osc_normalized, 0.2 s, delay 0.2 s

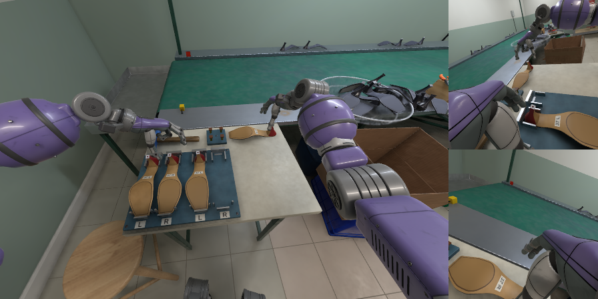R 725 -77 102, -3 24 -97, 97 24 3, 92, tips 15 -7 124, 24 100 125, 6 100 125, -10 40 66. L 476 244 128, -16 -30 -94, -81 58 -5, 76, tips 15 -1 124, 24 -92 125, 6 -92 125, -10 -40 66. Base. Head 10 50. Camera 188 13 510, 63 11 -77, 17 -98 0

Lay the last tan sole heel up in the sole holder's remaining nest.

[-0.001, 0.004, -0.039, 0.000, 0.000, 0.000, -0.91, 0.000, 0.000, 0.000, 0.000, 0.000, 0.000, 0.000, 0.000, 0.000, 0.000, 0.000, 0.000, 0.000, 0.026, 0.009, 0.000, 0.001, 0.035, -0.58, 0.000, 0.000, 0.000, 0.000, 0.000, 0.000, 0.000, 0.000, 0.000, 0.000, 0.000, 0.000, 0.000, 0.000, 0.000, 0.000, 0.000]
